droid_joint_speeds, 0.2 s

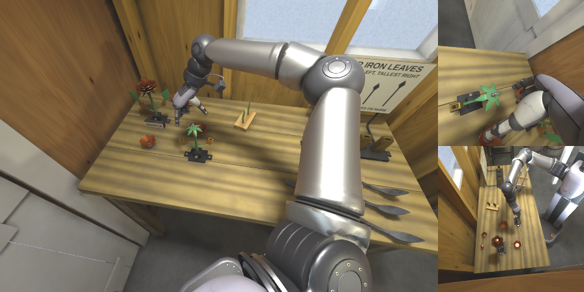R joints 125 46 50 81 -40 -69 -61, 520 -178 1039, -5 -17 -98, 15 97 -17, 59, tips 13 -9 104, 12 88 104, 5 36 62, -8 34 55. Torso joints 780. Base. Head -31 53. Camera 114 -40 1445, 52 -31 -80, -51 -86 0

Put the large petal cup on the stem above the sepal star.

[-0.72, -0.37, 0.24, -1.24, 0.35, -0.42, -1.04, 0.27, 0.000, 0.000, 0.000, 0.000, 0.000, 0.000, 0.000, 0.000, 0.000, 0.000, 0.000, 0.000, 0.000, 0.000, 0.000, 0.00, 0.00, 0.00]
